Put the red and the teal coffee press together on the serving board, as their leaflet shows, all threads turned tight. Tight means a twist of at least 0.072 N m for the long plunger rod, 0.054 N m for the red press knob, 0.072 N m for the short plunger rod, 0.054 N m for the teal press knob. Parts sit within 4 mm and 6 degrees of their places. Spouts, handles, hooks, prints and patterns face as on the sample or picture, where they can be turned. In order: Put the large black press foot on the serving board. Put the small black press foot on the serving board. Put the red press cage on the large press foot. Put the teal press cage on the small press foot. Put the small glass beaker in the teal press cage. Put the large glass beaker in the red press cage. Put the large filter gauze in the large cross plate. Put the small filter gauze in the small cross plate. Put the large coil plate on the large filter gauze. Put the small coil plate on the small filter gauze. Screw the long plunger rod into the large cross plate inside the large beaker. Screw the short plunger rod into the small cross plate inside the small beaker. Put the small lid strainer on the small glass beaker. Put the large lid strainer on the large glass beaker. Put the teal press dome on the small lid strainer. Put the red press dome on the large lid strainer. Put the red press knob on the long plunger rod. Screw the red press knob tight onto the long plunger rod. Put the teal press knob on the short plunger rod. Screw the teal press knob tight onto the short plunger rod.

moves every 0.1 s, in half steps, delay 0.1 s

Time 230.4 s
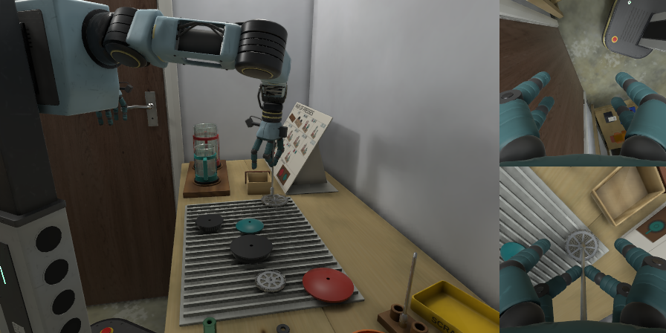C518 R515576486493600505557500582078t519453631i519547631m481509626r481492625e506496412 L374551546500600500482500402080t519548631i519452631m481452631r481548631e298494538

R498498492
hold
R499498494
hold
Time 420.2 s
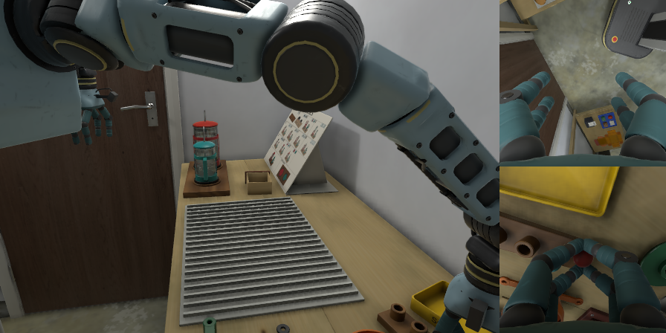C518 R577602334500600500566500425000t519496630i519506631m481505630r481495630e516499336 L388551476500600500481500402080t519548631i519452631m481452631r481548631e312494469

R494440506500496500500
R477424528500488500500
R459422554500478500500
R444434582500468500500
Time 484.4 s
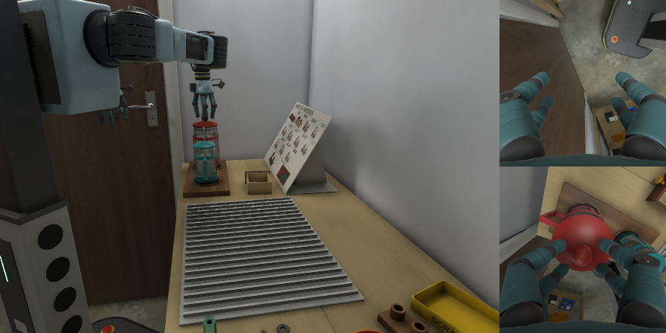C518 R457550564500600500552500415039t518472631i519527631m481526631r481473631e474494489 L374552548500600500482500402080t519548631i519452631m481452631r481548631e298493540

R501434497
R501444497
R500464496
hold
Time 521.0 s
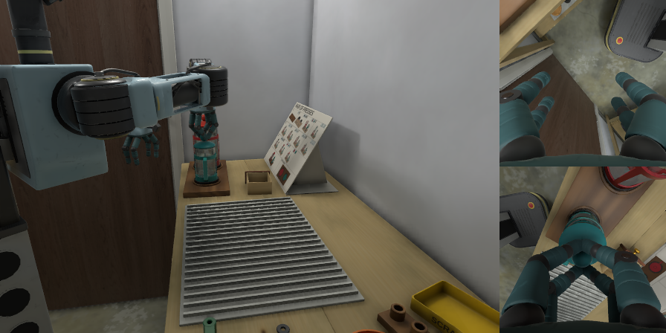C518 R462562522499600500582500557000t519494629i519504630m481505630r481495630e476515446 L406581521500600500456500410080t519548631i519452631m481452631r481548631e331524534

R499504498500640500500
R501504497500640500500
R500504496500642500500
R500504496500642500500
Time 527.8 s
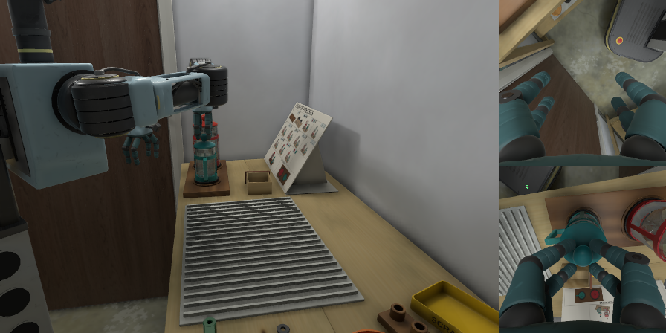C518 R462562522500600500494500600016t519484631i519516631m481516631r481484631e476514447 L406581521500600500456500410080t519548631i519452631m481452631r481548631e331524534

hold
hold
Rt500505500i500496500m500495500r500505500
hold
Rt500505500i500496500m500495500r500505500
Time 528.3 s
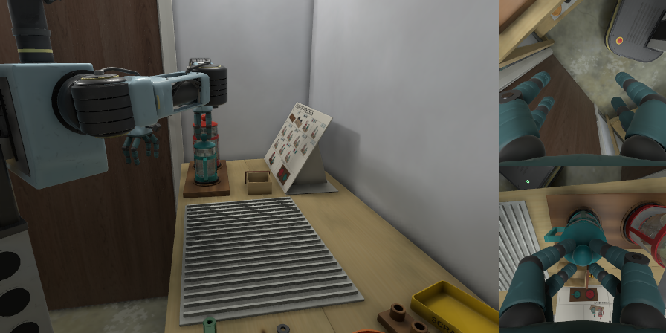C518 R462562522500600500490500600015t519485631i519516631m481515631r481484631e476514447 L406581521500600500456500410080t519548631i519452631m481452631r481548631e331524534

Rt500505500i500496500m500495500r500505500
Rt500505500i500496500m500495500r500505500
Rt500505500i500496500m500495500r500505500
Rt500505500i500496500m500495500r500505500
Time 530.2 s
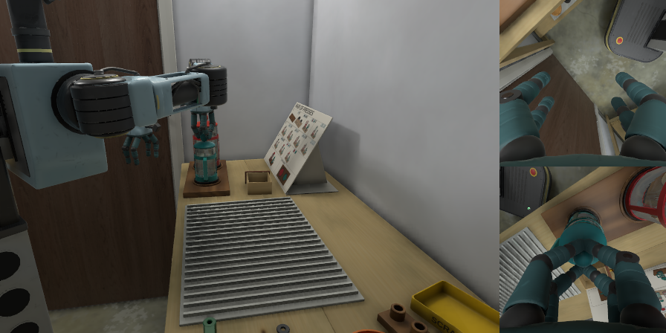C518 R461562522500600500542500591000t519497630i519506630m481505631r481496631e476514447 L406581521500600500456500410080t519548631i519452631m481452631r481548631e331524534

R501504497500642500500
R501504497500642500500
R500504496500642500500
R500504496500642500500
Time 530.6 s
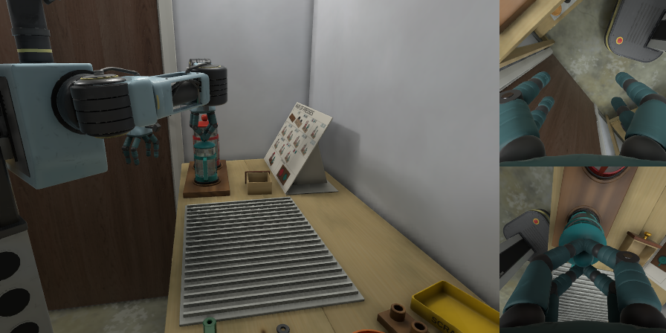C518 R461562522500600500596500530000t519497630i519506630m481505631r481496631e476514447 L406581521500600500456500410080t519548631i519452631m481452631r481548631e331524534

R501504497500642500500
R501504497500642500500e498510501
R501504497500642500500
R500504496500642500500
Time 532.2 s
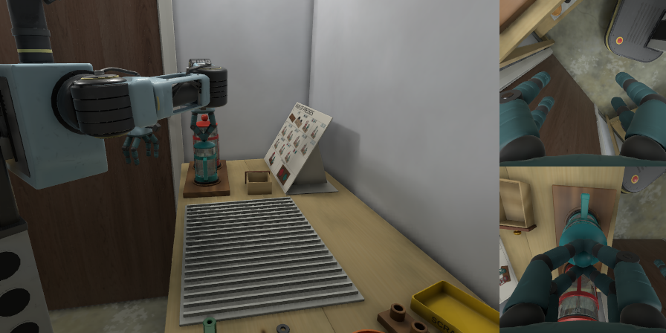C518 R462562522500600500400500493000t519497630i519506630m481505631r481495631e476515447 L406581521500600500456500410080t519548631i519452631m481452631r481548631e331524534

R500504496500642500500
R500504496500642500500
R501504497500634500500
R501504497498594501500
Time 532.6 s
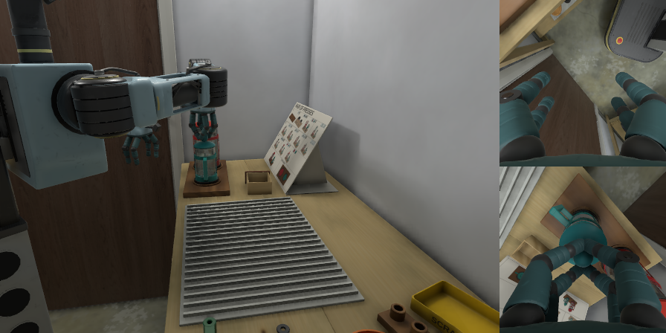C518 R462562522500600500428500570000t519497630i519506630m481505631r481496631e476515447 L406581521500600500456500410080t519548631i519452631m481452631r481548631e331524534

R501504497500550500500
hold
hold
hold
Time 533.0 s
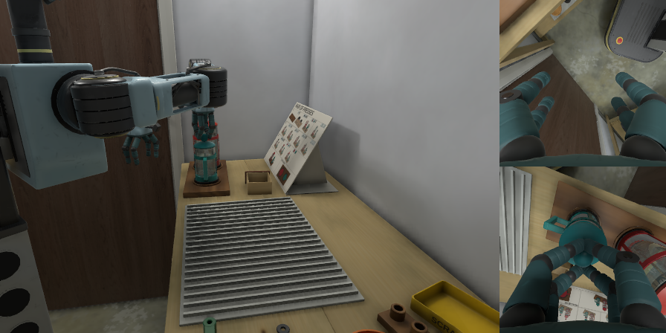C518 R462562522500600500453500588000t519497630i519506630m481505631r481496631e476515447 L406581521500600500456500410080t519548631i519452631m481452631r481548631e331524534

hold
Rt499520487i500468477m500467475r500532476
Rt500508495i500483490m500482489r500517489
Rt500493500i500502498m500503498r500496498
Rt499488501i500510501m500511500r500489500
Rr500490501
Rt500493502i500510503m500510502r500491502
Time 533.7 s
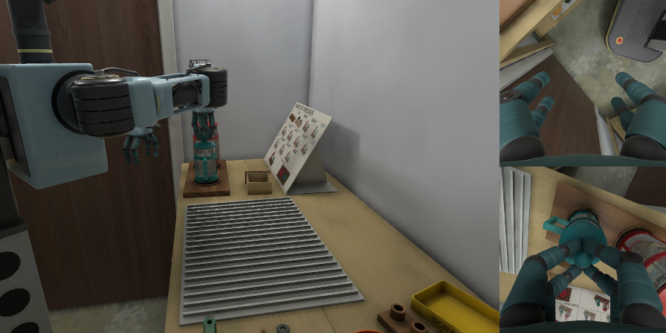C518 R462563522500600500453500588006t519488630i519510630m481510630r481489630e476515447 L406581521500600500456500410080t519548631i519452631m481452631r481548631e331524534

Rt500497501i500505501m500505501r500496501
R498498496t500499500i500501500m500501500
hold
hold
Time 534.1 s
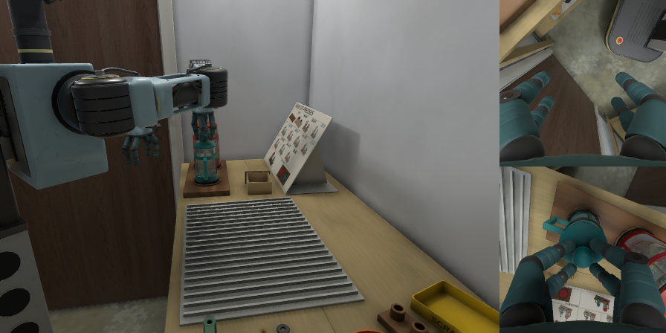C518 R461563522500600500454500589017t518484631i519517631m481516631r481484631e476515447 L406581521500600500456500410080t519548631i519452631m481452631r481548631e331524534

hold
R501496497500454500500
R500492496500406500500
R500492496500372500500
R500494496500364500500
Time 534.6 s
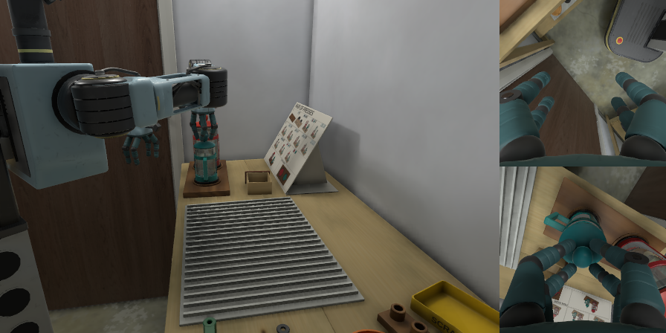C518 R461562522500600500434500576016t518484631i519516631m481516631r481484631e476515447 L406581521500600500456500410080t519548631i519452631m481452631r481548631e331524534

R501498497500362500500
R501498497500360500500
R501500497500360500500
R500500496500360500500
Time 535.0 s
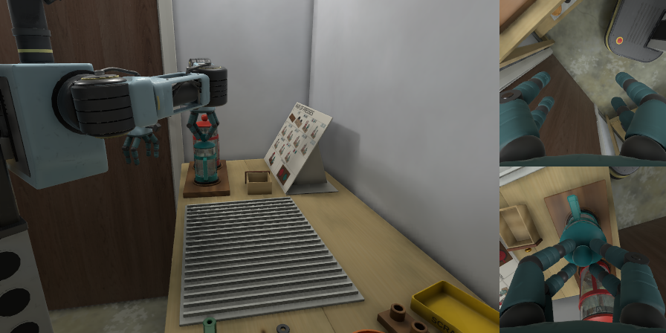C518 R462562522500600500400500503016t518484631i519516631m481516631r481484631e476515447 L406581521500600500456500410080t519548631i519452631m481452631r481548631e331524534

R500500496500360500500
R500498496500360500500
R499498498500360500500
R499498498500360500500
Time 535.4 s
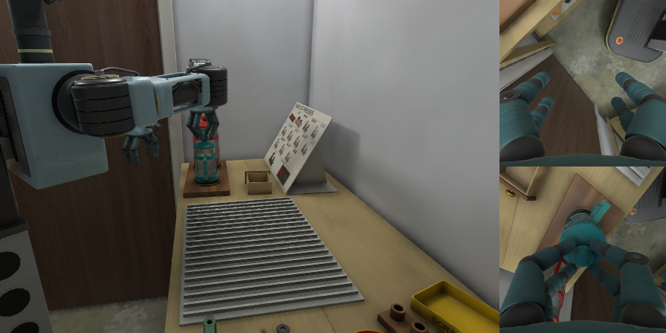C518 R462562522500600500431500427016t518484631i519516631m481516631r481484631e476515447 L406581521500600500456500410080t519548631i519452631m481452631r481548631e331524534

R500500496502360499500
R500500496502360499500
R500500496500360500500
R501498497500360500500
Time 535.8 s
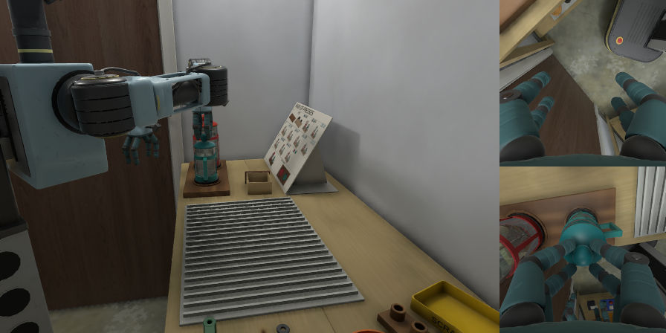C518 R462562522500600500508500400016t518484631i519516631m481516631r481484631e476514447 L406581521500600500456500410080t519548631i519452631m481452631r481548631e331524534

R499498498500360500500
R501498497500360500500
R500498496500360500500
R500498496501360502500
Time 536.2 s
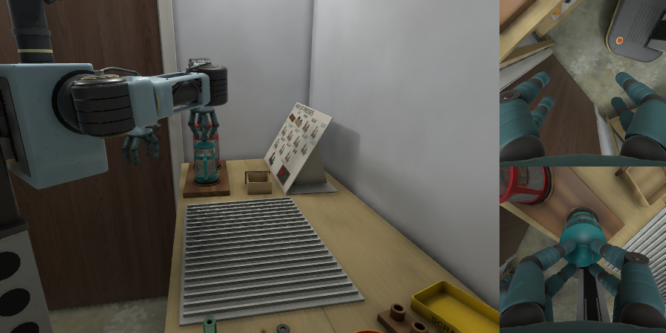C518 R461562522500600500580500440016t518484631i519516631m481516631r481484631e476514447 L406581521500600500456500410080t519548631i519452631m481452631r481548631e331524534

R500500496501360502500
R501500497500360500500
R501500497500360500500
R501498497500360500500
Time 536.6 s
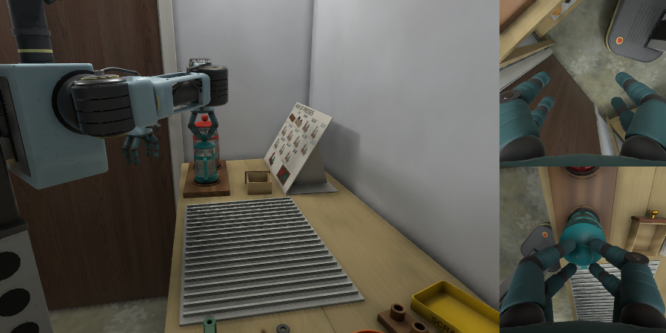C518 R461562522500600500598500519016t518484631i519516631m481516631r481484631e476514447 L406581521500600500456500410080t519548631i519452631m481452631r481548631e331524534

R500498496500360500500
R500498496500360500500
R501500497500360500500
R501500497500366500500
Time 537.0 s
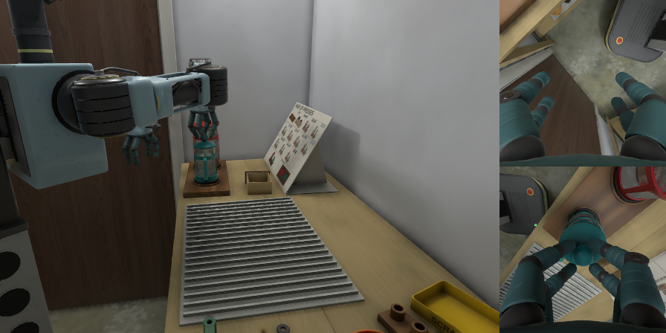C518 R461562522500600500551500586016t518484631i519516631m481516631r481484631e476514447 L406581521500600500456500410080t519548631i519452631m481452631r481548631e331524534

R501498497500406500500
R500498496500450500500
hold
hold
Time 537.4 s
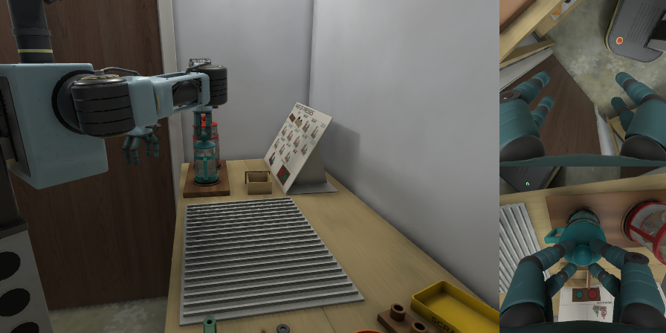C518 R462562522500600500492500600016t518484631i519516631m481516631r481484631e476514447 L406581521500600500456500410080t519548631i519452631m481452631r481548631e331524534

hold
hold
Rt500505500i500495500m500496500r500505500
hold
Rt500505500i500495500m500496500r500505500
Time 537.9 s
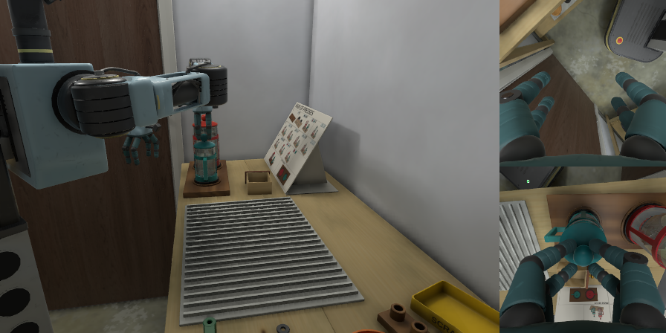C518 R462562522500600499490501600012t518486631i519514631m481514631r481486631e476514447 L406581521500600500456500410080t519548631i519452631m481452631r481548631e331524534

Rt500505500i500495500m500496500r500505500
Rt500505500i500495500m500496500r500505500
Rt500505500i500495500m500496500r500505500
Rt500504500i500499500m500495500r500505500
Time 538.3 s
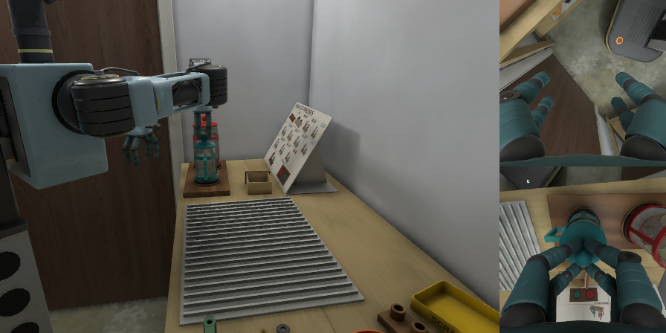C518 R462562522500600499490501600001t518492631i519509631m481510631r481491631e476514447 L406581521500600500456500410080t519548631i519452631m481452631r481548631e331524534

Rm500495500r500500499
Rm500494499
R499500498t500510495i500483492m500485492r500517492
Rt500520489i500469482m500472482r500531482
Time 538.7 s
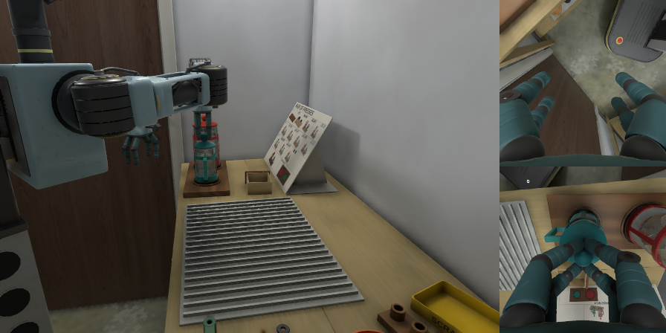C518 R462562522500600499490501600000t519494632i519509632m481508632r481491631e476514447 L406581521500600500456500410080t519548631i519452631m481452631r481548631e331524534

Rt500525482i500462471m500465472r500538472
Rt500525483i500464472
Rm500466473r500535473
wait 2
R500500496
R500504496
R501506497500526500500
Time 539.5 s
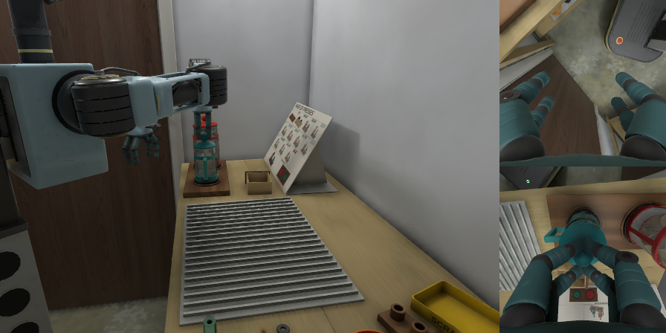C518 R461562522500600499490501600000t519497630i519506631m481506630r481496630e476514447 L406581521500600500456500410080t519548631i519452631m481452631r481548631e331524534

R501506497500570500500
R501504497500610500500
R501504497501632502500
R501504497501640502500
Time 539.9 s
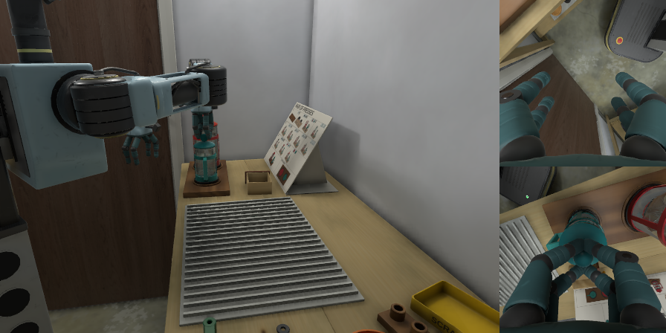C518 R461562522500600500523500597000t519497630i519506631m481506630r481496630e476514447 L406581521500600500456500410080t519548631i519452631m481452631r481548631e331524534

R501504497500642500500
R501504497500642500500
R501504497500642500500
R500504496500642500500e502510499
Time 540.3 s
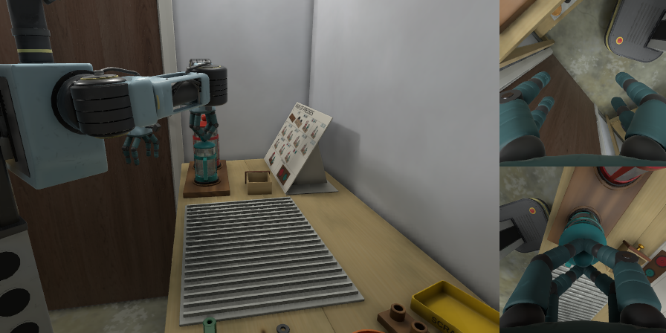C518 R461562522499600500587500549000t519497630i519506631m481506630r481496630e476514447 L406581521500600500456500410080t519548631i519452631m481452631r481548631e331524534

R500504496500642500500
R500504496500642500500
R501504497500642500500
R501504497500642500500
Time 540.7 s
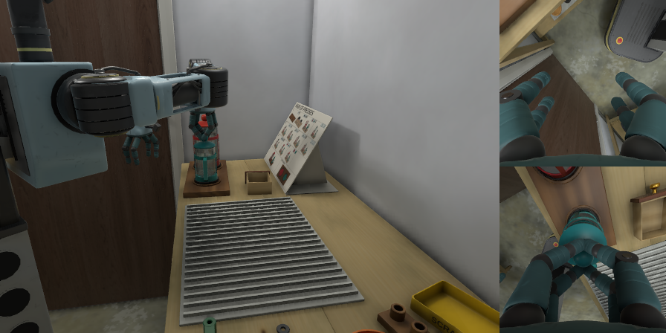C518 R461562522500600500594500467000t519497630i519506631m481506630r481496630e477515447 L406581521500600500456500410080t519548631i519452631m481452631r481548631e331523534

R501504497500642500500
R500504496500642500500
R500504496500642500500
R500504496500642500500
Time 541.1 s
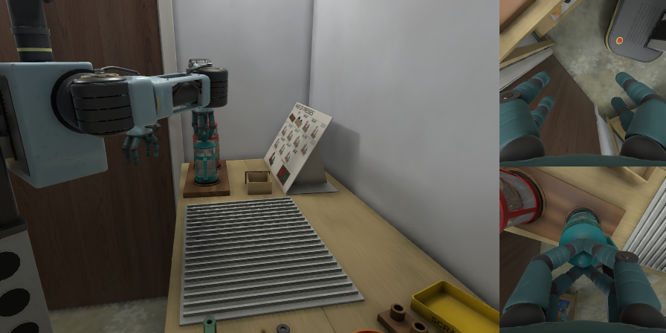C518 R461562522500600501538500408000t519497630i519506631m481506630r481496630e476515447 L406581521500600500456500410080t519548631i519452631m481452631r481548631e331523534

R501504497500642500500
R501504497500642500500
R500504496500642500500
R500504496500640500500
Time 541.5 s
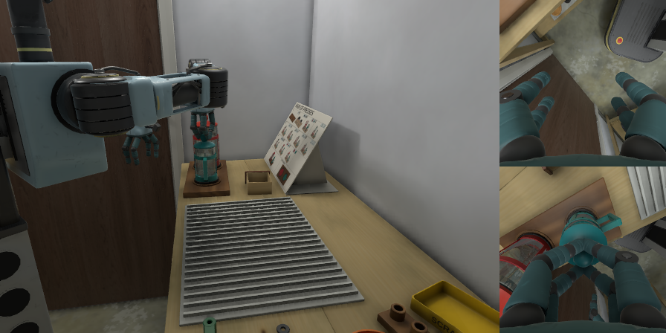C518 R462562522501600500456501410000t519497630i519506631m481506630r481496630e476515447 L406581521500600500456500410080t519548631i519452631m481452631r481548631e331523534

R500504496500640500500
R501504497500642500500
R501504497501642502500
R500504496501642502500
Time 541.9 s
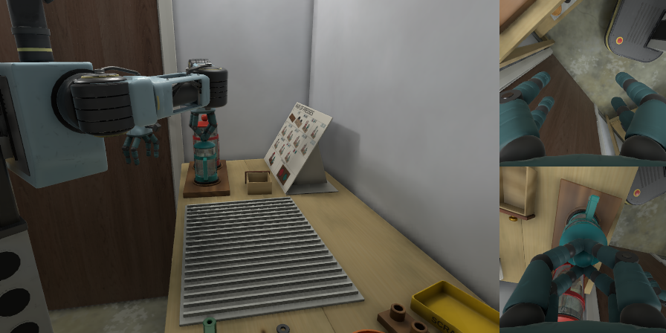C518 R462562522501600500404501472000t519497630i519506631m481506630r481496630e476515447 L406581521500600500456500410080t519548631i519452631m481452631r481548631e331523534

R500504496499642503500
R500504496498642501500
R499504498498642501500
R499504498500616500500
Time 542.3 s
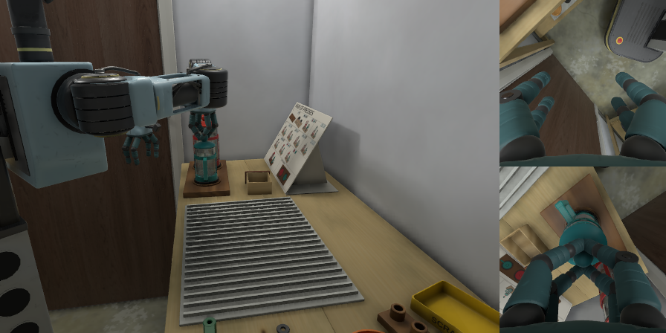C518 R462562522500600500416500554000t519497630i519506631m481506630r481496630e476515447 L406581521500600500456500410080t519548631i519452631m481452631r481548631e331523534

R500504496500572500500
R500504496
hold
hold
